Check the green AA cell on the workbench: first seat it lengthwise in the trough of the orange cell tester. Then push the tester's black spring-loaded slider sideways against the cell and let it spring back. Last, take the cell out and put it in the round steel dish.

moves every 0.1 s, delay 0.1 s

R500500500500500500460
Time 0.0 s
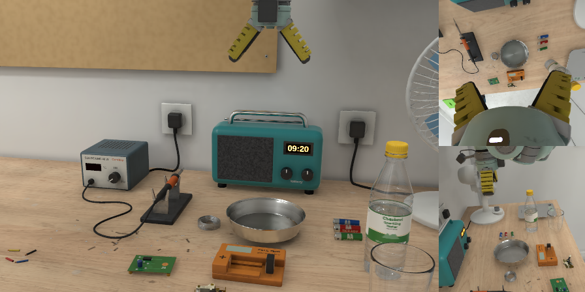C515 R523517456501600500598499478087e498471425

R503502499500502500460
R506505497500507500460
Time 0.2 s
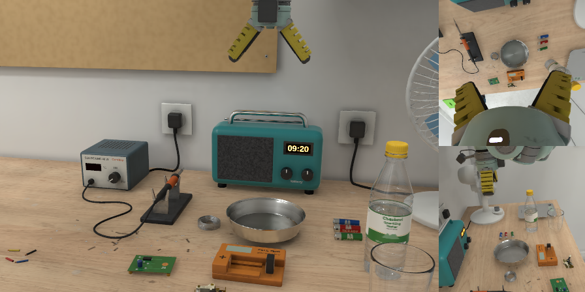C515 R523517456501600500597499478087e498471425

R510508495500511500500
R513510494500515500500e504511504
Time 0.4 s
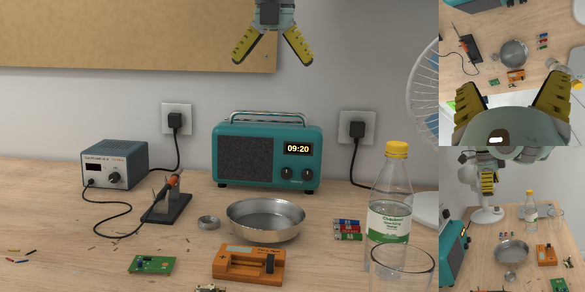C515 R525519456501600500596499472085e498472425

R516511493499517500460e504516506
R515512493500517500460
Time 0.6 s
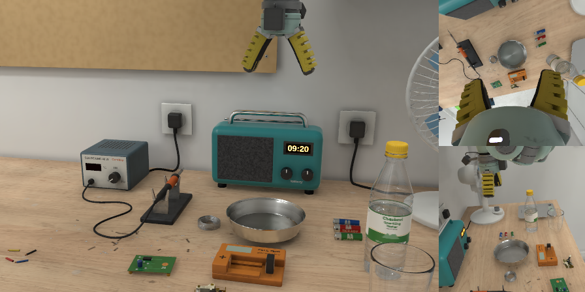C515 R528521454500600500592500461072e499473426

R515512492500517500460
R516512493499517499460
